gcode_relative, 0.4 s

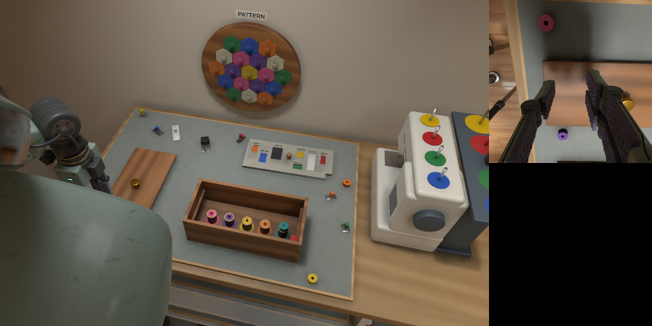R 477 180 87, 1 0 -100, 100 3 1, 37. Base. Camera 70 -277 788, 64 15 -76, 23 -97 0

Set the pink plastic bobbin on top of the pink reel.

G91 G1 X-29.1 Y57.8 Z-12.5 A-0.1 B0.1 C-1.1 S36.5
